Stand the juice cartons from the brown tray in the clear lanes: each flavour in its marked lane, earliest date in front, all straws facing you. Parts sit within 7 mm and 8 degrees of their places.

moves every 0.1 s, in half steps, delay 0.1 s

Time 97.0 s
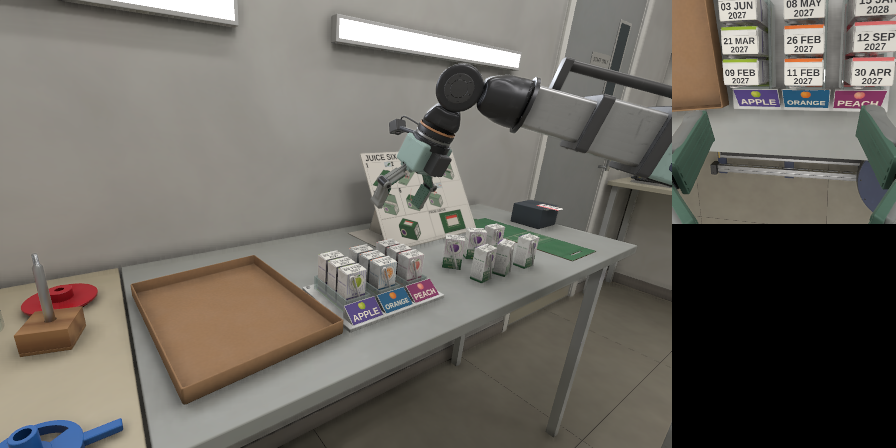C518 R528539405473593525582509556096e567493385

R525476464507504481500
R513488482
hold
hold
hold
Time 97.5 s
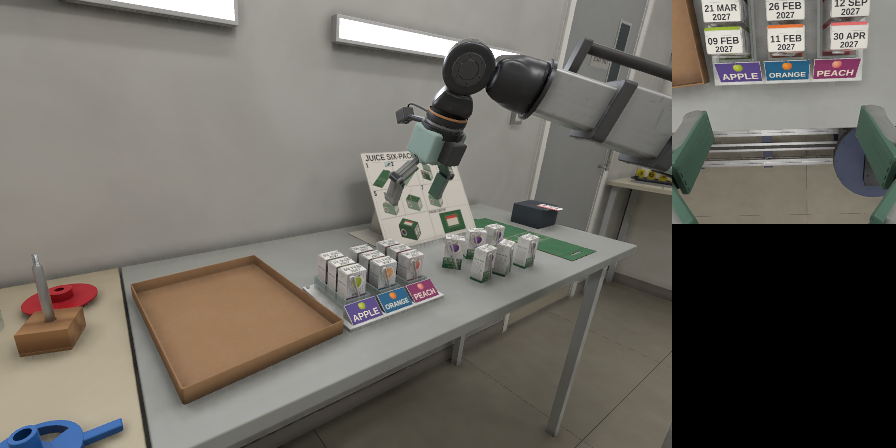C518 R532536400481594528584500555096e566490379

hold
hold
hold
hold
hold
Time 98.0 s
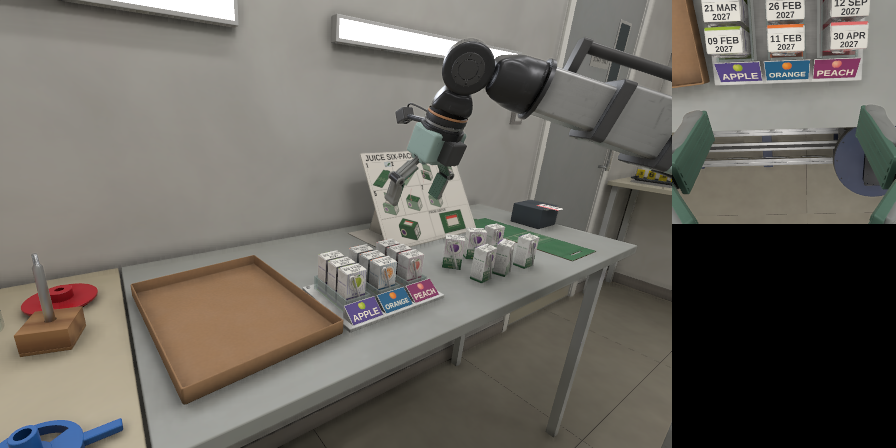C518 R532536400481594528584500555096e566490379

hold
hold
hold
hold
hold
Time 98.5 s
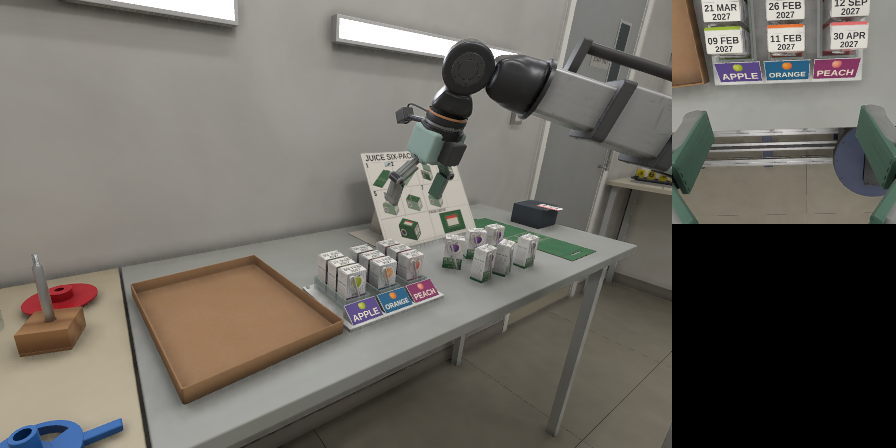C518 R532536400481594528584500555096e566490379

done
